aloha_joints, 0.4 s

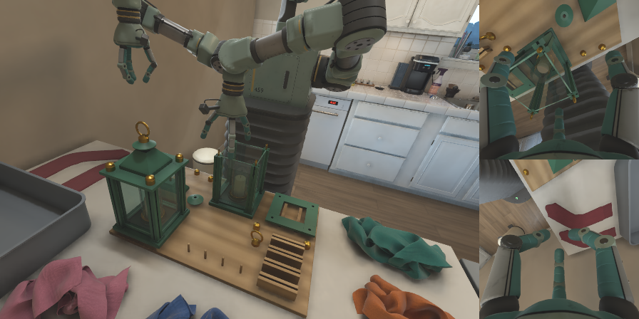R joints 144 66 -122 115 -107 122 -121, 370 -371 360, 0 0 -100, 55 -83 0, 34, tips 0 -25 146, 22 13 146, -22 13 146. L joints 115 4 -109 112 -94 76 -11, 365 -53 220, 0 -2 -100, 0 -100 2, 142, tips 0 83 147, 70 -41 147, -71 -41 147. Torso joints 392. Base. Camera 963 186 530, -83 -27 -50, -36 93 9
[2.005, 0.070, -1.902, 1.957, -1.634, 1.334, -0.199, 1.00, 0.000, 0.083, 0.147, 0.070, -0.041, 0.147, -0.071, -0.041, 0.147, 2.521, 1.158, -2.138, 2.009, -1.860, 2.131, -2.112, 0.24, 0.000, -0.025, 0.146, 0.022, 0.013, 0.146, -0.022, 0.013, 0.146, 0.392, 0.000, 0.000, 0.000]

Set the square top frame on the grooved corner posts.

[2.054, 0.134, -1.876, 2.010, -1.600, 1.364, -0.197, 0.86, 0.000, 0.068, 0.146, 0.059, -0.034, 0.147, -0.059, -0.034, 0.147, 2.521, 1.158, -2.137, 2.010, -1.860, 2.132, -2.110, 0.24, 0.000, -0.025, 0.146, 0.022, 0.013, 0.146, -0.022, 0.013, 0.146, 0.392, 0.000, 0.000, 0.000]
